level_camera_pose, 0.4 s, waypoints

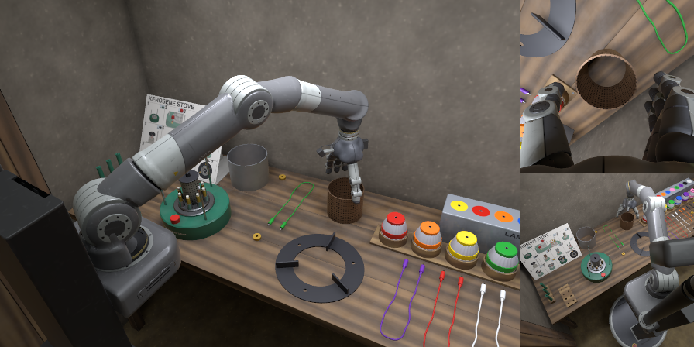R 221 829 1075, 0 100 0, -20 0 98, 152, tips 0 -89 176, 30 87 178, 0 87 178, -30 87 178. Base. Camera 1764, -5 58 81, 100 8 0
R555707519500600500480500598152t500500500i500500500m500500500r500500500 B500500500

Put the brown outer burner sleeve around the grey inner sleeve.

R555711518500600500480500598135t500512500i500488500m500488500r500489500
